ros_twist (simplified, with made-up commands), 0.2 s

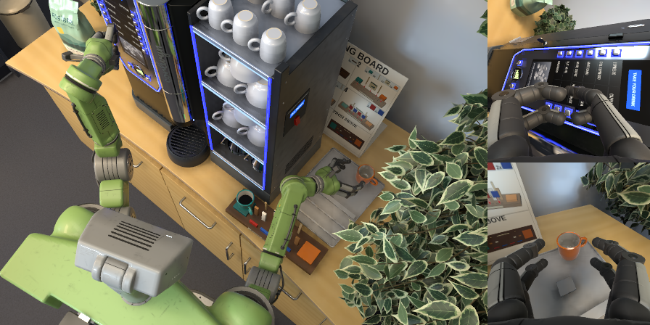R 720 -267 97, 73 -55 -40, -60 -80 0, 72, tips 19 -44 146, 18 44 146, -18 44 146, -18 -45 146. L 565 472 538, 83 39 -41, 40 9 91, 0, tips 1 0 147, 18 -11 108, -18 -11 108, -18 11 108. Base. Camera -19 -275 1493, 39 23 -89, 47 -88 -2

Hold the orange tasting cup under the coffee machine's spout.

right_twist: {linear: {x: 0.000, y: -0.001, z: 0.002}, angular: {x: -0.01, y: -0.02, z: -0.01}}
right_gripper: {position: 0.072}
right_thumb: {thumb_x: 0.000, thumb_y: 0.000, thumb_z: 0.000}
right_index: {index_x: 0.000, index_y: 0.000, index_z: 0.000}
right_middle: {middle_x: 0.000, middle_y: 0.000, middle_z: 0.000}
right_ring: {ring_x: 0.000, ring_y: 0.000, ring_z: 0.000}
left_twist: {linear: {x: -0.002, y: -0.001, z: 0.001}, angular: {x: 0.00, y: 0.00, z: 0.00}}
left_gripper: {position: 0.000}
left_thumb: {thumb_x: 0.000, thumb_y: 0.000, thumb_z: 0.000}
left_index: {index_x: 0.000, index_y: 0.000, index_z: 0.000}
left_middle: {middle_x: 0.000, middle_y: 0.000, middle_z: 0.000}
left_ring: {ring_x: 0.000, ring_y: 0.000, ring_z: 0.000}
cmd_vel: {linear: {x: 0.000, y: 0.000}, angular: {z: 0.00}}
